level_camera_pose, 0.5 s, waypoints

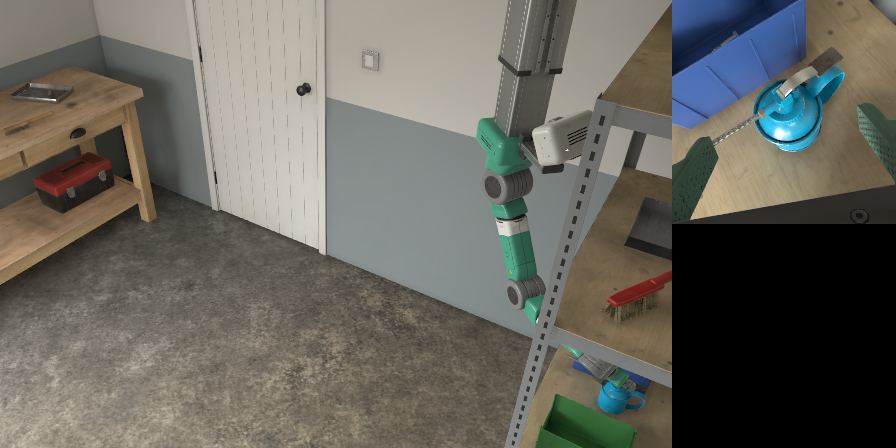R 841 1437 1260, 55 74 39, 58 0 -81, 104. Base. Camera 1607, 0 57 82, 100 -1 0
R710859565555574539558500419104 B500500500

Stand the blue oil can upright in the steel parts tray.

R715875566545574550574500433104
